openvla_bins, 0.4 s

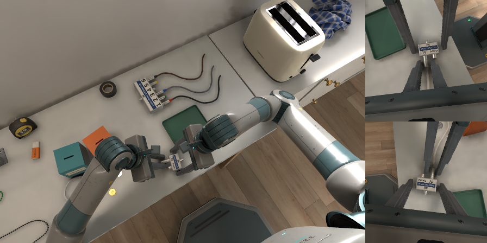R -18 137 836, -46 44 77, -28 -90 34, 72. L -71 138 833, 39 22 90, 28 90 -34, 23. Camera 1649, 4 -37 -93

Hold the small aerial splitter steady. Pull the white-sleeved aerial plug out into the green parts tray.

128 128 129 128 127 128 137 128 128 129 128 128 128 46
